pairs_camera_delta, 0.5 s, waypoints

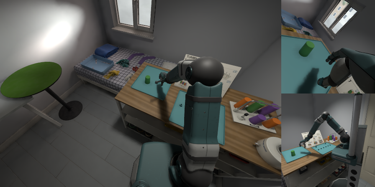R 183 -109 907, 0 45 89, 1 -89 45, 60, tips 15 9 124, 24 84 126, 7 85 125. Base. Camera 765, 0 -61 -79

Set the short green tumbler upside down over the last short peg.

position x=-117 y=-63 z=+55 rotation rx=+0.2 ry=-5.7 rz=-7.4 grip=+1 thumb thumb_x=+0 thumb_y=-1 thumb_z=+0 index index_x=+0 index_y=+0 index_z=+0 | base forward=+0 left=+0 turn_left=+0.0
